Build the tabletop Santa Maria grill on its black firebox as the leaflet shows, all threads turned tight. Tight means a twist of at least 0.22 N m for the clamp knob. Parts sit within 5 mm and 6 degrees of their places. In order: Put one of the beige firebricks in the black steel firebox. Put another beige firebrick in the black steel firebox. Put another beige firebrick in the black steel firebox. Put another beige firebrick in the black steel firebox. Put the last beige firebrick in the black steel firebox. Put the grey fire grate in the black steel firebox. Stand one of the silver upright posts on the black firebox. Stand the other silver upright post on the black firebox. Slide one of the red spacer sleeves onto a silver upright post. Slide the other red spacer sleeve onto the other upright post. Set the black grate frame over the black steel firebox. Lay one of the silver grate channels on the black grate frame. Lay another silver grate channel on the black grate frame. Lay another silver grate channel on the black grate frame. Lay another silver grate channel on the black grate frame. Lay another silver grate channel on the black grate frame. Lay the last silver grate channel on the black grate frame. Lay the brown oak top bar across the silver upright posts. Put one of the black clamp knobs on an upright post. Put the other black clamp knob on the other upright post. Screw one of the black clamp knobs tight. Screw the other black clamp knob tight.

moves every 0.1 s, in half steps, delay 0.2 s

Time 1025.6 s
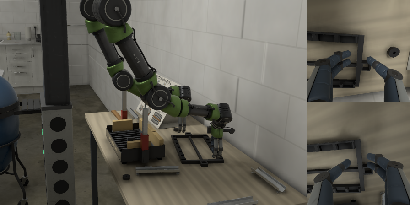C515 R578661637500600505509505401037t500472645i512527646m488527646e503579586 L542661720500600504492496600037t500528646i512473647m488473647e461583682

hold
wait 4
L499500498
L501500497
hold
hold
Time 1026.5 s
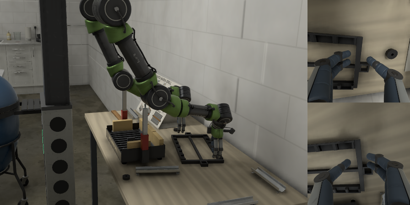C515 R578662637500600505509505401037t500472645i512527646m488527646e503579586 L541662720500600505491495599037t500528646i512473647m488473647e461583682

hold
R497510499 L496510497501500502500
R497524499501498502500t500504500i500496500m500496500 L495524498t500497500i500504500m500504500
R497538499t500508498i500494499m500494499 L495538498t500491497i500507498m500507498
R498546501t500502500i500498500m500497500 L496546502t500496500i500503500m500503500
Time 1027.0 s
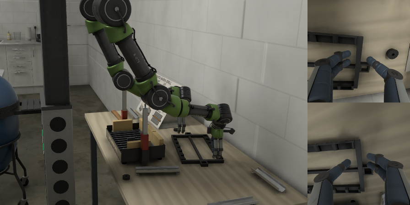C515 R578662637500600505509505401037t500472645i512527646m488527646e503579586 L541662720499600505491495599037t500528646i512473647m488473647e462583682

R498542501t500504499i500497499m500496499 L498542501t500495499i500504499m500504499
R498534501t500515495i500488497m500488497 L496536502t500485495i500512497m500512497
Rt500503500i500498500m500497500 L497522499t500497500i500502500m500502500
Rt500512496i500490497m500490497 Lt500505502i500498501m500498501
Rt500492504i500505502m500505502 Lt500509503i500495502m500494502
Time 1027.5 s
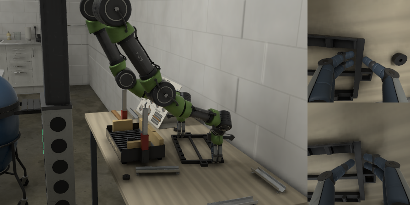C515 R578670637499600505510505401015t500485642i512517645m488516645e508576588 L541670720499600505491495599014t500515643i512484645m488484645e465582683

R497500499t500494503i500504502m500504502 Lt500500501i500502501m500502501
R497500499t500506498i500495499m500494499 Lt500496501i500509501m500507501
Rt500523489i500482493m500481493 Lt500495500i500504500m500504500
Rt500532482i500474489m500474488 Lt500495500i500505500m500505500
Rt500527484i500478490 Lt500498500i500501500m500501500
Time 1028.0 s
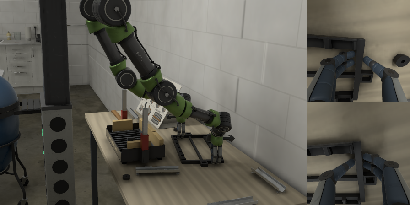C515 R578671637499600505510505401013t500485643i512516645m488515645e509576589 L541671720499600505491495599017t500518646i512485647m488484647e466581683

Rt500527484i500478490m500477489 Lt500487494i500511496m500510496
Lt500475486i500521490m500519491
Lt500468480i500527486m500525487
hold
L497496499502500499500m500525488
Lt500470482
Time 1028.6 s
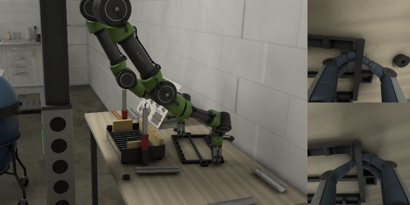C515 R578671637499600505510505401010t500487643i512514645m488514645e509576589 L541672720499600505491495599010t500514644i512487646m488487646e466581683

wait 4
L498496501
hold
hold
R497488499 L498486501
R497476499 L498474501
R497454499 L497454499
R497434499 L497434499
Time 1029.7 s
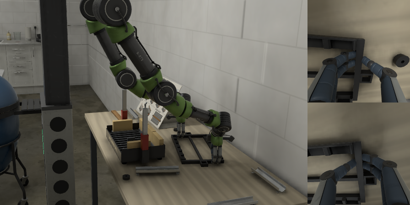C515 R578671638499600505510505401010t500487643i512514645m488514645e508576589 L541671720499600505491495599010t500514644i512487646m488487646e465582683

R491408496500502500500 L495410498500502500500
R478394493500506500500 L493396499500504500500
R463388490500510500500 L489390501501508502500
R446392487501512502500 L481394503501512502500
R427398486501516502500 L475398504501516502500
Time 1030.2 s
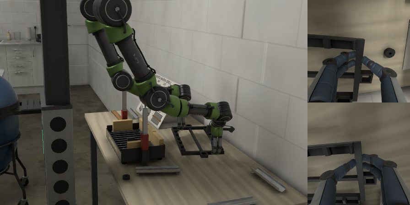C515 R576657637499600505508505400010t500487643i512514645m488514645e501580586 L541657720499600505492495600010t500514644i512487646m488487646e460584682

R411402485501518502500 L466404504501518502500
R405396490501518502500 L459398508501518502500
R412390500 L450392512
R453394522500500500500 L451396523500500500500
R497410542500488500500 L456412529502486499500
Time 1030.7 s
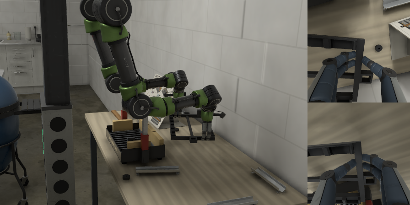C515 R562639635499600505498505400010t500487643i512514645m488514645e484587580 L536638721499600505502495600010t500514644i512487646m488487646e452587681

R528442546499482498500 L469446527502482499500
R539470541502482499500 L483474520502482499500
R528488524 L492490511500488500500
R514494511502492499500t500526485m500476488
hold
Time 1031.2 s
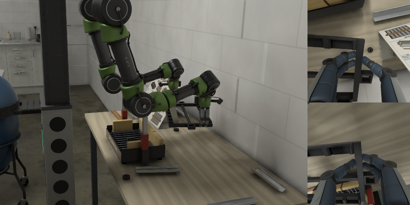C515 R562626642499600505505505400010t500487643i512514645m488514645e486586582 L529626726499600505495495600010t500514644i512487646m488487646e449587681

Lt500471483i500527486m500525487
hold
hold
hold
hold
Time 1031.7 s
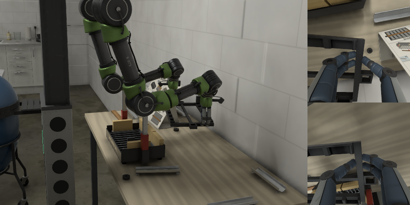C515 R563626643499600505507505400010t500487643i512514645m488514645e488585583 L529626726499600505493495600010t500514644i512487646m488487646e449587681

R499496498 L499498498
R498496496 L498500496
hold
hold
L497496499
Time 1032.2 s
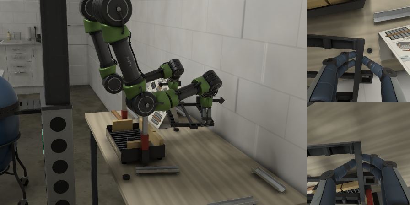C515 R564626643499600505507505400010t500487643i512514645m488514645e488585584 L529626726499600505493495600010t500514644i512487646m488487646e449587681

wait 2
B498497503
B493488513
B485474526
B478461539
B473452547
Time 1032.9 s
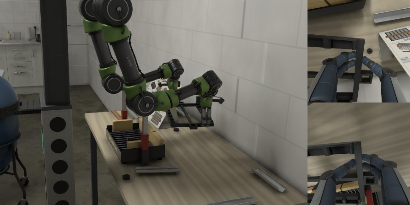C515 R563626643499600505509505400010t500487643i512514645m488514645e488585582 L528627726499600505492495600010t500514644i512487646m488487646e448587680

B471447552
B471447552
B474452548
B478461540
B485472529
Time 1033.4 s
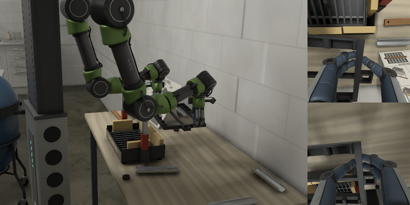C515 R552626637499600505525505403010t500487643i512514645m488514645e489586566 L503626713498600505476495597010t500514644i512487646m488487646e433587655

B492486515
hold
hold
L495498503
hold
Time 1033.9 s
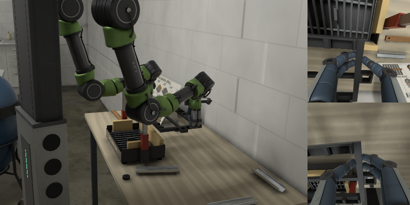C515 R548626634498600505533505406010t500487643i512514645m488514645e491585558 L493626706498600505467495594010t500514644i512487646m488487646e427587642

L498492492503500501500
hold
Lt500471484i500528485
hold
L498498501
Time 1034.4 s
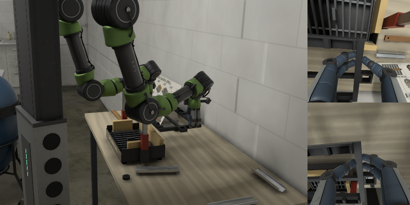C515 R548626635498600505533505406010t500487643i512514645m488514645e491585558 L493626707498600505467495594010t500514644i512487646m488487646e427587642

hold
hold
hold
hold
R502476499 L498474496
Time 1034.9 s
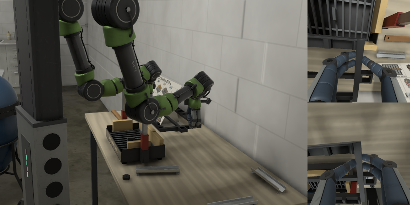C515 R548626635498600505533505406010t500487643i512514645m488514645e491585558 L493626707498600505467494594010t500514644i512487646m488487646e427587642

R506454504501498502500 L496452497500496500500
R510420511501494502500 L493416499502494499500
R511392517503492501500 L486390498502490499500
R502376521503490501500 L473372500503488501500
R487370527503488501500 L459368503503488501500
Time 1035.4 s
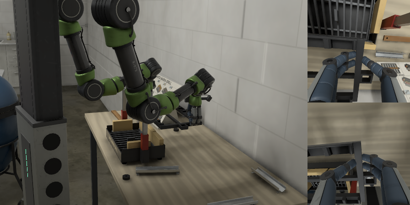C515 R549621636498600505534505406010t500487643i512514644m488514645e492585560 L493621706498600505466494594010t500514644i512487646m488487646e428587643

R459378530500490500500 L436376511501490502500
R432390535500492500500 L413392520500492500500
R406410537 L393410528
R386428536 L380428533
R374442531 L372444532
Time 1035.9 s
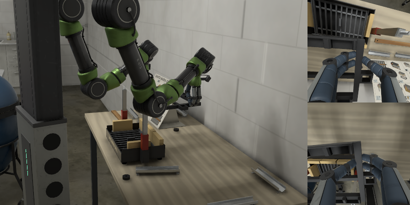C515 R545599641497600505540506409010t500487643i512514644m488514645e497581567 L485598708497600506460494591010t500514644i512487646m488487646e431586646

R366454519500502500500 L372454527501502502500
R363464501500506500500 L378464516501506502500
R367474481500510500500 L389476503501510502500
R380498463501514502500 L412500491500514500500
R402520454501516502500 L435522484500514500500
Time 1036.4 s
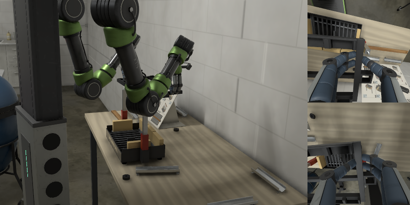C515 R522588647498600505540506409010t500487643i512514644m488514645e490582569 L462588714498600505460494591010t500514644i512487646m488487646e423587647

R432534459t500526486i500478490m500476488 L460534484500512500500
R459534469500510500500 L480534488501508502500
R479524481 L492524493
hold
R497504495
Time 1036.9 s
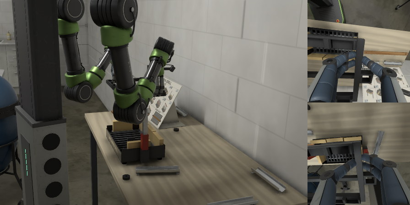C515 R504591641498600505533506406010t500487643i512513645m488513645e479587559 L449591712499600505467495594010t500514644i512487646m488487646e414590639

L499498498
hold
hold
hold
hold
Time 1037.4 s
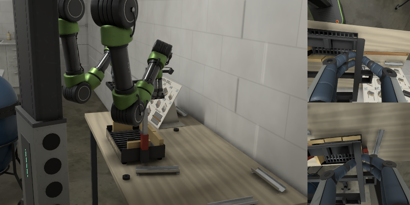C515 R503593640499600505532505405010t500487643i512513645m488513645e478588557 L449593712498600505468495595010t500514644i512487646m488487646e413590638

R507502496499500503500 L504500495501500502500
R512510496498498505500 L507508496499502503500
R511524495 L507520496
R506534495 L505532497
R502538495 L501536497501500502500
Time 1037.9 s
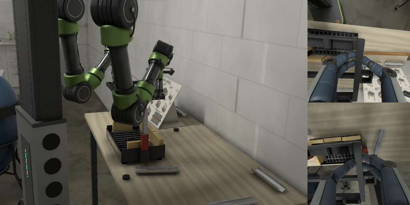C515 R504594640497600504532505405010t500487643i512513645m488513645e478588557 L450594712497600504468495595010t500514644i512487646m488487646e413590638

R499534494 L498534496
R497530495 L496530497
R498528496 L498526496
R498524496 L499524498
R500520496 L499520498
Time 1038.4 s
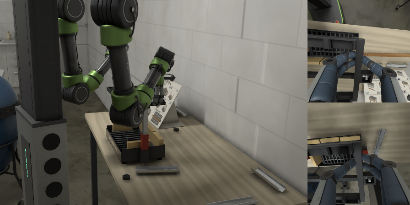C515 R505601640496600504532505405010t500486643i512513645m488513645e477589555 L450601712497600504469495595010t500514644i512487646m488487646e411590635

R500512496 L498512496
hold
hold
Lt500472485i500529484m500526487
hold
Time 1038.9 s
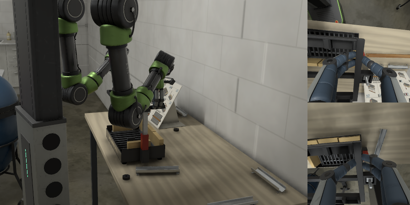C515 R505605640496600504532505405010t500486643i512513645m488513645e476589553 L450605712497600504468495595010t500514644i512487646m488487646e410590633

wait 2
R497522495500502500500 L499522498
R495548494 L499548498502502499500
R494574492 L497574499
R495586494 L496586497
R497590495 L496590497
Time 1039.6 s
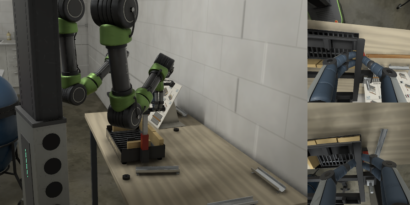C515 R505609640496600504532505405010t500486643i512513645m488513645e475589552 L451609712497600504469495595010t500514644i512488646m488488646e409590632

R497592495 L498590496
R497584495 L499582498
R497572495 L499572498
R498554496 L497554499
R498540496t500521490i500483493m500482492 L496538497500500500500t500478489i500522489m500520491
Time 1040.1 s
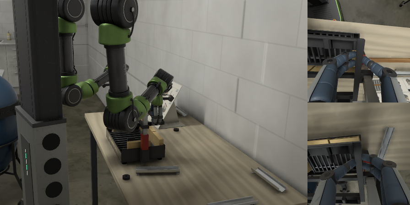C515 R504626640496600504531505405010t500486643i512513645m488513645e472590546 L450626712497600504469495595010t500514644i512488646m488488646e405590627

R498522496t500507497i500494498m500494498 L496520497t500492497i500508497m500507497
Rt500499500i500501500m500501500 Lt500501500i500499500m500499500
Rt500498500i500502500m500502500 Lt500502500i500498500m500498500
Rt500498500i500502500m500502500 Lt500503500i500497500m500497500
Lt500503500i500497500m500496500
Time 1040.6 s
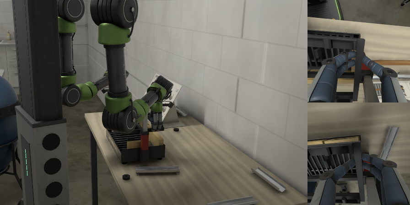C515 R504632640496600504531505405013t500484644i512515645m488515645e472590545 L450633712497600504469495595013t500516645i512486646m488486646e404590626

Ri500501500 Lt500505500i500495500m500495500
Lt500503500
Li500497500
Li500498500m500498500
L499496498t500501500
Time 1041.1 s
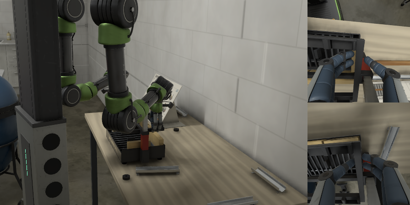C515 R504633640496600504531505405016t500483644i512516645m488516645e472590545 L450633712497600504469495595024t500521645i512481646m488481646e404590626

R501486497 L501484497
R500470496 L501466497
R504448491 L502438495501504497500
R511434483501502502500t500496502i500500502m500500501 L502412495502508495500t500505500i500495500m500495500
R534444453501502506500t500504499i500497500m500496499 L503388492501520488500t500514500i500486500m500486500
R558464421502504508500t500517493i500488495m500487495 L505370488500530482500
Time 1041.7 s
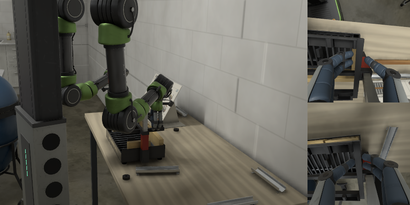C515 R504630639496600504531505405017t500483644i512516645m488516645e472590545 L450629712497600504469495595026t500522645i512479646m488479646e404590627

R577486395500504509500t500501500i500498500m500499500 L511358486500540478500
R584498383500504509500t500507497i500493498m500494498 L519352481501544475500m500496500
R585506377500504509500t500491504i500507503m500508503 L530350476501544475500
R584512378498506510500 L544354468500540478500
R581522377496510513500t500493504 L562366459500532482500
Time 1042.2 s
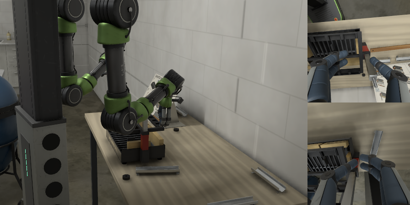C515 R515623626492600505529507405004t500489642i512510644m488510644e471590541 L452606710509599504487497599053t500536645i512466646m488466646e406590628

R577532378495512516500 L579382448499526485500
R574540377493514517500 L597404435499518489500
R569542377491514518500 L611424423498514492500
R563542382490514516500 L619444412
R557538392491512514500 L619460403498506496500
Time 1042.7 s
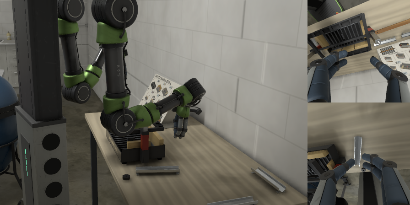C515 R530627603483598504522508403017t500482646i512516646m488516646e471590539 L465581703522598501508497600054t500536645i512465646m488465646e414590639

R542534415491510509500 L614476394498506496500
R531528442494506505500 L605492385498506496500
R514518466 L594508377497508495500
R507510483498502501500 L582524370497510495500
R501502493 L567540367497510495500
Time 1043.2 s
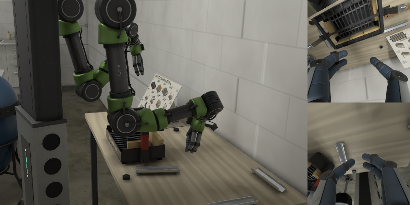C515 R541635584474597501514505401017t500482646i512516646m488517646e475590540 L488573685524597499513497599054t500536645i512465646m488465646e426588641

L554554364497510495500
L542564364498508496500
L534574365
L527582369496502502500
L520590373496498505500
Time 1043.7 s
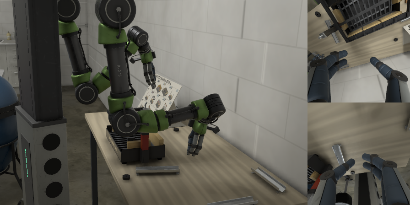C515 R542636582474596501513504401017t500482646i512516646m488517646e476590540 L501581660526596497519498598054t500536645i512465646m488465646e424589633

L516598377496494506500
L511604382496492509500
L510610387497488511500
L507616395497486515500
L506624402497482517500
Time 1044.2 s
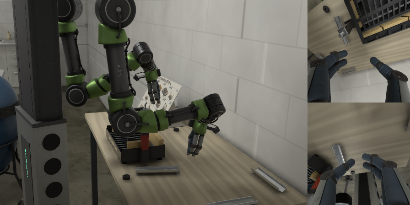C515 R542636582474596501513504401017t500482646i512516646m488517646e476590540 L506598635523597496517500598054t500536645i512465646m488465646e418590628

L504630412497482517500
L503636422497480517500
L501640432497480517500
L500644444497480517500
L500646453497482517500
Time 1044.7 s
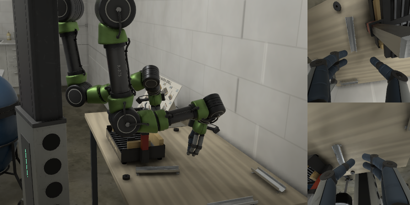C515 R542636582474596501513504401017t500482646i512516646m488517646e476590540 L508622617513599497506502600054t500536645i512465646m488465646e420589626

L500642464498484514500
L498630474499486512500
L497604486499490507500
L496576493498494505500
L498544496
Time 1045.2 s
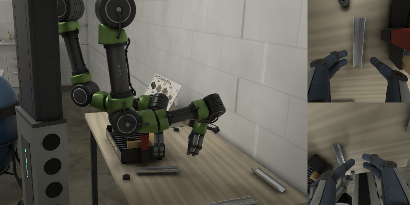C515 R542636582474596501513504401017t500482646i512516646m488517646e476590540 L508650608503600497494503600054t500536645i512465646m488465646e427588622

hold
L498508501500498500500
hold
hold
hold
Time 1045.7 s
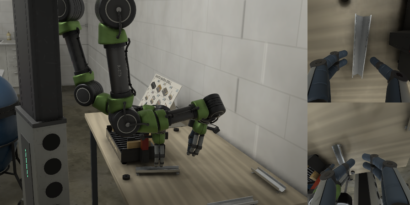C515 R542636582474596501513504401017t500482646i512516646m488517646e476590540 L508660607500600496491504600054t500536645i512465646m488465646e430587621

hold
hold
hold
R496498502 L496496500
R495496503
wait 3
L498500501
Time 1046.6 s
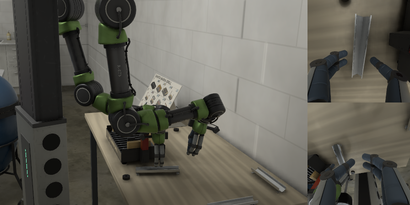C515 R542636582474596501513504401017t500482646i512516646m488517646e475590540 L508660607500600497490503599054t500536645i512465646m488465646e430587621

hold
L498502501
L497510504
L497522504
L497534504t500496500i500503500m500503500
L499542503t500497500
L498540501t500490498i500508499m500508499
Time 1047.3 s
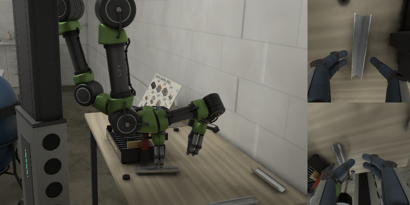C515 R541636582474596501513504401017t500482646i512516646m488517646e475590540 L508662607500600497490503599054t500536645i512465646m488465646e430587621

L498534501t500500501i500501500m500501500
L497522499t500502501
Lm500498501
hold
Lt500496500i500504500m500504500
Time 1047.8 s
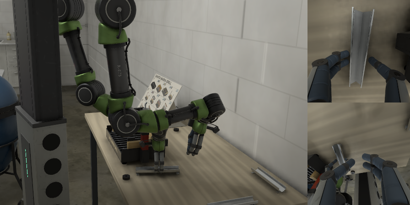C515 R541636582474596501513504401017t500482646i512516646m488517646e475590540 L508668607500600497490503599047t500532645i512469646m488469646e432586620

Lt500495500m500510500
Lt500495500i500505500m500505500
Lt500495500i500505500m500505500
Lt500495500i500505500m500499500
Lt500499500i500501500m500501500
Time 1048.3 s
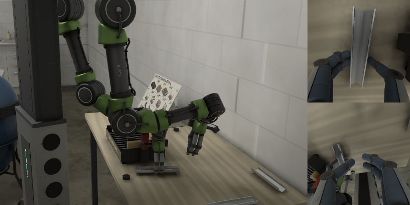C515 R541636582474596501513504401017t500482646i512516646m488517646e475590540 L508669607500600497490503599038t500528646i512473646m488474647e432586620

Lt500487496i500509498m500511497
Lt500474489i500519494m500522493
Lt500466482i500527489m500528488
Lt500468484m500527489
Li500528489m500529489
Lt500469485m500530488
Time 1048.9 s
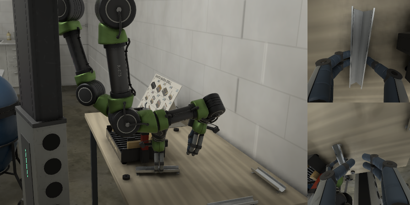C515 R541636582474596501513504401017t500482646i512516646m488517646e475590540 L508669607500600497490503599031t500523644i512475646m488475646e432586620

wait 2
R512504485498498496500 L498484501
R529508465498496492500 L498466501
R556516438500492487500 L504436500499502498500
R576522416500490482500 L513410500497502495500
R591530402500488478500 L531390504494504492500
R596536394499486476500 L549380513492504488500
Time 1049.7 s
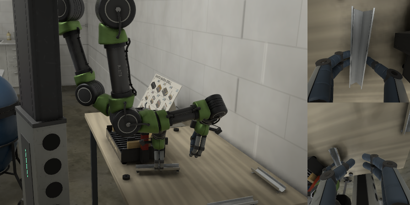C515 R545637578477597500515503401017t500482646i512516646m488517646e477590540 L508665607500600497491503599031t500523644i512475646m488475646e431587620

R597542392499486476500 L570382527492506484500
R594550389498486479500 L584390540490508480500
R586558388499486480500 L594404555490508476500
R579564387501488484500 L596418570492508475500
R566566392501490488500 L597430583495508473500
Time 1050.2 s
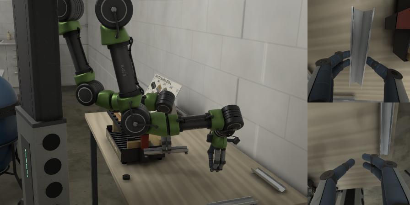C515 R564644558491600499524501403017t500482646i512516646m488517646e487589539 L519644610508599492494509599031t500523644i512475646m488475646e432587622

R554564400502492490500 L592438597497508472500
R540552421501494493500 L583444608500508473500
R526538442500494496500 L569446617501506475500t500469486i500529488
R512520467 L548442624504502478500
R505510484499498498500 L526438629506500481500
